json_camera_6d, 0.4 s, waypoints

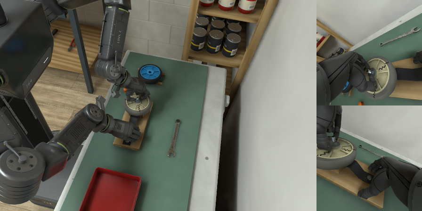R -117 93 979, 4 28 96, 98 20 -10, 65, tips 12 0 104, 17 78 106, 3 78 105, -10 79 102, -24 80 90. L -79 -23 1006, -6 60 79, -96 18 -21, 13, tips 14 -21 90, 15 -55 92, 5 -37 55, -8 -34 48, -18 -35 44. Base. Camera 886, 5 -61 -79
{"right": {"position": [-0.117, 0.093, 0.979], "rotation": [0.216, -0.940, 0.264, 0.976, 0.197, -0.097], "gripper": 0.065, "thumb": [0.012, 0.000, 0.104], "index": [0.017, 0.078, 0.106], "middle": [0.003, 0.078, 0.105], "ring": [-0.010, 0.079, 0.102], "little": [-0.024, 0.080, 0.090]}, "left": {"position": [-0.079, -0.023, 1.006], "rotation": [0.272, 0.776, -0.569, -0.960, 0.183, -0.211], "gripper": 0.013, "thumb": [0.014, -0.021, 0.090], "index": [0.015, -0.055, 0.092], "middle": [0.005, -0.037, 0.055], "ring": [-0.008, -0.034, 0.048], "little": [-0.018, -0.035, 0.044]}, "base": [0.000, 0.000, 0.000]}

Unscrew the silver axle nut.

{"right": {"position": [-0.117, 0.096, 0.984], "rotation": [0.228, -0.938, 0.260, 0.973, 0.214, -0.083], "gripper": 0.065, "thumb": [0.012, 0.000, 0.104], "index": [0.017, 0.078, 0.105], "middle": [0.003, 0.077, 0.105], "ring": [-0.014, 0.079, 0.103], "little": [-0.024, 0.080, 0.090]}, "left": {"position": [-0.076, -0.022, 1.006], "rotation": [-0.628, 0.599, -0.497, -0.776, -0.529, 0.343], "gripper": 0.011, "thumb": [0.014, -0.023, 0.090], "index": [0.014, -0.057, 0.092], "middle": [0.005, -0.037, 0.062], "ring": [-0.008, -0.034, 0.053], "little": [-0.017, -0.033, 0.049]}, "base": [0.000, 0.000, 0.000]}
